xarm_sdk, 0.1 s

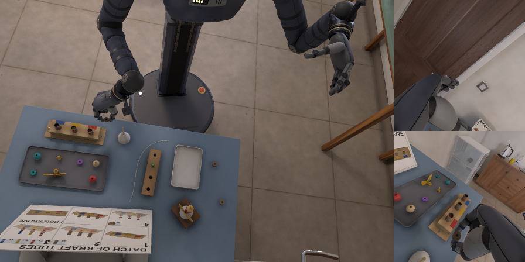R 360 -358 96, 18 0 -98, -8 -100 -1, 6, tips 15 31 124, 16 60 125, 7 45 63, -10 43 57, -22 42 51. L 456 249 535, 48 -87 -13, -87 -49 5, 96, tips 15 12 123, 21 -106 124, 4 -106 125, -13 -107 122, -28 -104 102. Camera 849 -274 1194, -35 21 -92, 14 98 17
right.set_servo_cartesian([359.6, -357.7, 96.1, -179.2, -10.6, -4.5])
right.set_gripper_position(53)
right.move_thumb(15.4, 31.2, 124.0)
right.move_index(15.9, 59.8, 125.0)
right.move_middle(6.8, 44.7, 63.4)
right.move_ring(-9.8, 42.5, 56.6)
right.move_little(-22.0, 41.8, 51.0)
left.set_servo_cartesian([456.4, 248.5, 535.1, 159.0, -82.3, -40.1])
left.set_gripper_position(850)
left.move_thumb(15.0, 12.0, 123.1)
left.move_index(21.1, -105.6, 124.2)
left.move_middle(4.0, -106.2, 125.3)
left.move_ring(-12.6, -106.9, 121.5)
left.move_little(-28.2, -104.4, 102.2)

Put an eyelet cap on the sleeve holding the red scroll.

right.set_servo_cartesian([369.5, -399.9, 92.9, -179.7, -9.6, -8.4])
right.set_gripper_position(0)
right.move_thumb(16.4, 41.9, 121.2)
right.move_index(17.5, 49.0, 121.6)
right.move_middle(6.8, 45.2, 62.7)
right.move_ring(-10.8, 43.5, 55.7)
right.move_little(-21.8, 41.8, 50.8)
left.set_servo_cartesian([456.1, 248.7, 535.3, 159.2, -82.3, -40.2])
